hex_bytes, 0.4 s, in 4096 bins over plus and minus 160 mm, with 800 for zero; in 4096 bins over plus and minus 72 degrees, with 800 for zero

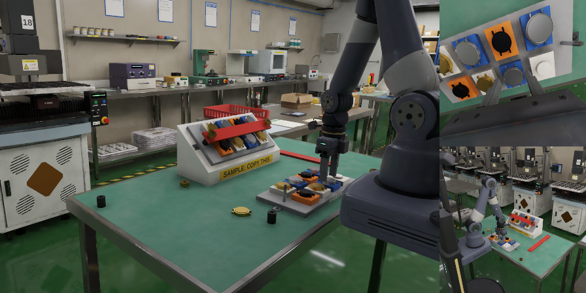R 339 347 971, 0 100 0, 69 0 73, 53. Base. Camera 404, 1 27 96, 100 -3 0

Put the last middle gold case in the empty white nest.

91E44265B7FF7FD7167BC800800800
